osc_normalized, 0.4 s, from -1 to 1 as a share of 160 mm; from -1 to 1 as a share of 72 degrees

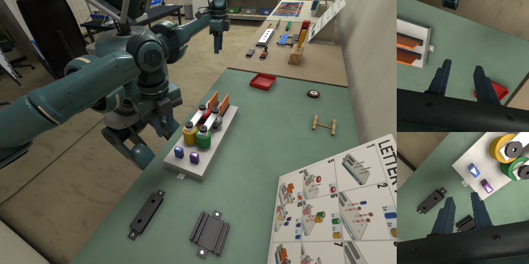R 328 -244 201, 2 0 -100, 47 88 0, 27. L 284 265 244, 1 0 -100, -9 100 0, 37. Base. Camera 587 -521 542, -34 63 -70, 90 44 -5

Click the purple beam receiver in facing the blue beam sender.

[-0.096, -0.048, 0.097, -0.002, 0.000, 0.416, 0.51, 0.000, 0.000, 0.000, 0.000, 0.000, 0.000, 0.33, 0.000, 0.000, 0.000]
